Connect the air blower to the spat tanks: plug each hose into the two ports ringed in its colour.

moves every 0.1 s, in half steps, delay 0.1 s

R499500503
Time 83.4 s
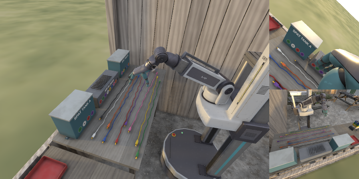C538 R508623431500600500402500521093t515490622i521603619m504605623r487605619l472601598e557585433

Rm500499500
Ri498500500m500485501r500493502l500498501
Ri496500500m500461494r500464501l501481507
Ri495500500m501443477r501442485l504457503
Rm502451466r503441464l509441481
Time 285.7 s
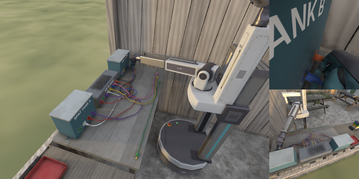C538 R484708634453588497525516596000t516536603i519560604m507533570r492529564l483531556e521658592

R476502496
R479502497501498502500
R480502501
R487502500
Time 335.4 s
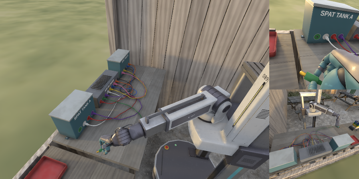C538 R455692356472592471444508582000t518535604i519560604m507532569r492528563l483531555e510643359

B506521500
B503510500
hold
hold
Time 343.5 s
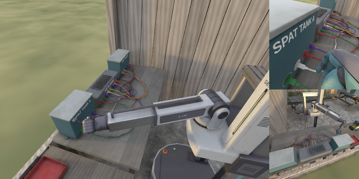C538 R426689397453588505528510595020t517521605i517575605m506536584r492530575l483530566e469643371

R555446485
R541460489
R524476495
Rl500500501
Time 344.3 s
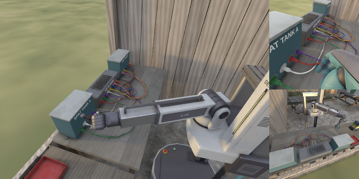C538 R440676393453588505529510595020t517521605i517575605m507536586r492531578l482532570e482632368

hold
hold
hold
hold
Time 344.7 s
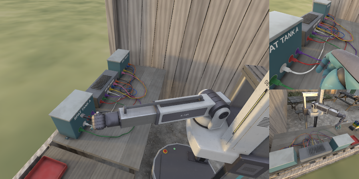C538 R440676393453588505529510595020t517521605i517575605m507536586r492531578l482532570e482632368

hold
hold
hold
hold
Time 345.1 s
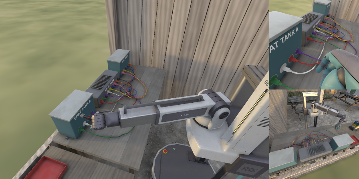C538 R440676393453588505529510595020t517521605i517575605m507536586r492531578l482532570e482632368

done
